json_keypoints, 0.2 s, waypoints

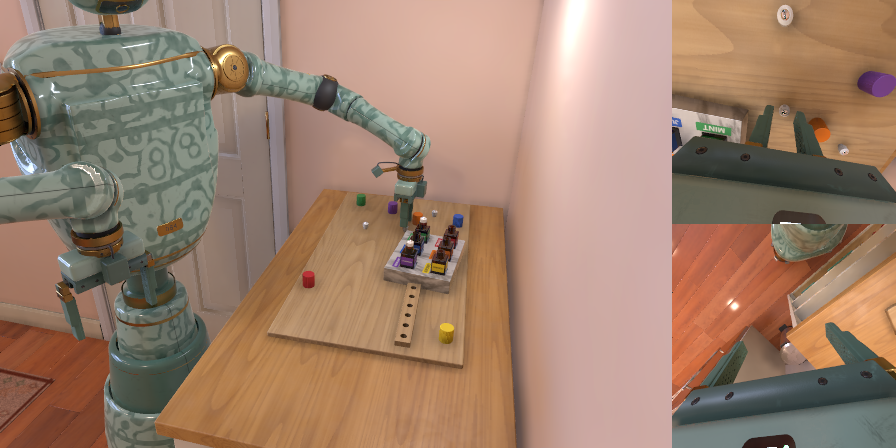R 345 -224 1028, 0 0 -100, 0 100 0, 110. L 363 562 909, -1 0 -100, -34 94 0, 29. Base. Camera 1047 -494 1526, -59 67 -45, 75 66 0
{"right": {"points": [344.9, -223.9, 1148.0, 344.9, -288.9, 1028.0, 344.9, -158.9, 1028.0]}, "left": {"points": [363.8, 562.4, 1028.9, 354.3, 585.6, 909.0, 371.2, 539.1, 908.9]}, "base": [0.0, 0.0, 0.000]}

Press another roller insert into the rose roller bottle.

{"right": {"points": [345.2, -223.9, 1147.9, 345.1, -288.9, 1027.9, 345.1, -158.9, 1027.9]}, "left": {"points": [364.3, 562.4, 1017.8, 354.7, 585.8, 897.9, 371.7, 539.3, 897.7]}, "base": [-0.1, 0.1, 0.000]}
